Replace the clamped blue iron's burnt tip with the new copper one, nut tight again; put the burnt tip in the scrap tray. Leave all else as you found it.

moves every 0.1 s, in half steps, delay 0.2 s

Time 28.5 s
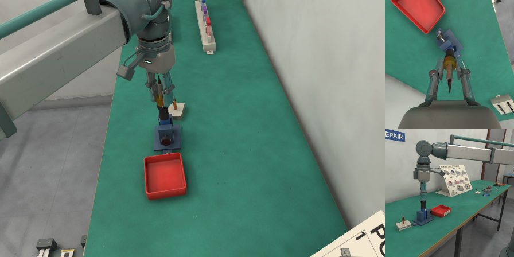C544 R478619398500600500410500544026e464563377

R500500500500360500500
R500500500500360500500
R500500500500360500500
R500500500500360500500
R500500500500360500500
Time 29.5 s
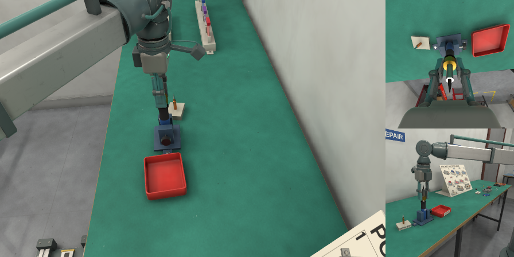C544 R478619398500600500506500400026e464563377

R500500500500406500508
hold
R500500500500484500500
R500500500500504500500
R500500500500544500500
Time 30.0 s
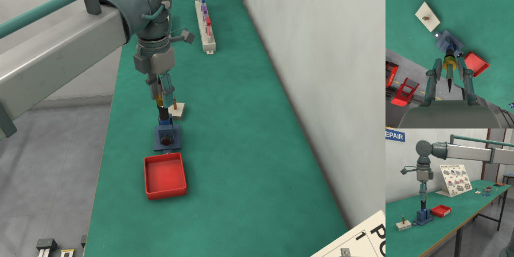C544 R478619398500600500570500429035e464563377

R500500500500588500500
R500500500500618500500
R500500500500630500500
R500500500500634500500
R500500500500636500500
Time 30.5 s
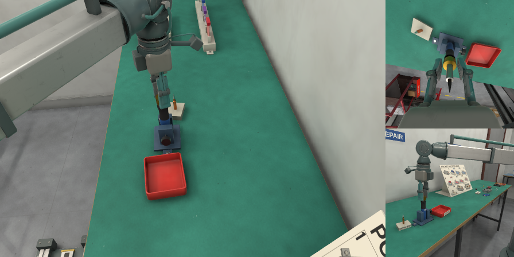C544 R478619398500600500528500404035e464563377

R500500500500634500500
R500500500500634500500
R500500500500634500500
R500500500500634500500
R500500500500634500500
